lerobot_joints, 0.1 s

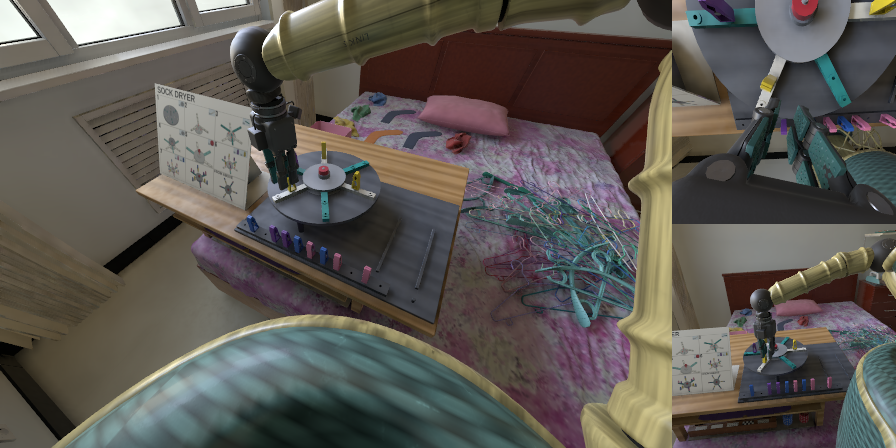R joints 128 -3 78 100 127 72 119, 480 311 188, 0 0 -100, -43 -91 0, 21. Torso joints 479. Camera 122 29 524, 60 25 -76, 38 -93 0
{"j1.pos": 128.5, "j2.pos": -3.4, "j3.pos": 78.3, "j4.pos": 100.2, "j5.pos": 127.1, "j6.pos": 72.2, "j7.pos": 118.7, "grip.pos": 19, "t1.pos": 479.1}

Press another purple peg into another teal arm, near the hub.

{"j1.pos": 128.0, "j2.pos": -2.8, "j3.pos": 79.6, "j4.pos": 106.8, "j5.pos": 124.9, "j6.pos": 70.0, "j7.pos": 115.1, "grip.pos": 19, "t1.pos": 479.0}
